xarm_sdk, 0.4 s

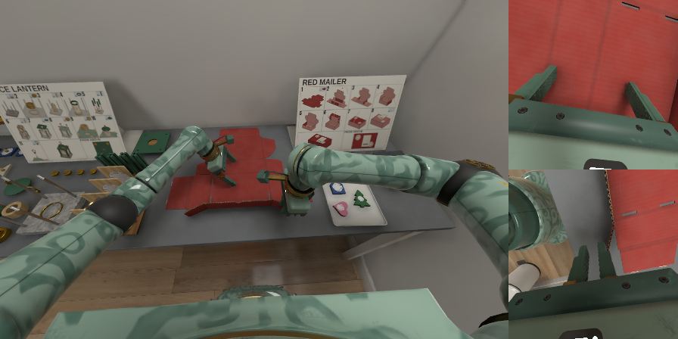R 362 -103 104, 3 11 -99, 100 -1 3, 16. L 565 60 18, 0 -50 -87, -100 -1 0, 109. Base. Head -3 53. Camera 155 -4 572, 60 -3 -80, -5 -100 0
right.set_servo_cartesian([361.9, -103.0, 104.3, 178.3, -6.3, 89.6])
right.set_gripper_position(123)
left.set_servo_cartesian([565.0, 60.5, 18.0, 180.0, -30.1, -89.5])
left.set_gripper_position(845)
base.move(0.0, 0.0, 0.0)
head.move(-3.0, 53.3)

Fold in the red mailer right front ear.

right.set_servo_cartesian([341.9, -124.3, 47.9, 179.9, -8.4, 89.9])
right.set_gripper_position(153)
left.set_servo_cartesian([563.5, 59.9, 8.6, 179.6, -29.7, -89.6])
left.set_gripper_position(850)
